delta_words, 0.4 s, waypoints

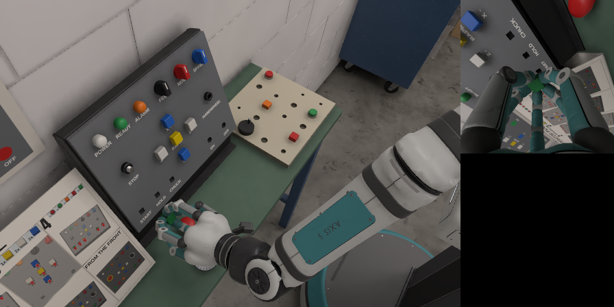R -95 694 307, -73 42 54, -59 1 -81, 18, tips 0 -19 147, 17 -6 146, 9 13 146, -9 13 145, -16 -5 146. Base. Camera 831, 3 83 56, 100 -4 0

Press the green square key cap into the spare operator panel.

R left 32 down 11 away 6 tipaway 1 tipleft 2 close 15t500517491i481505489m495484491r505484491l518504490
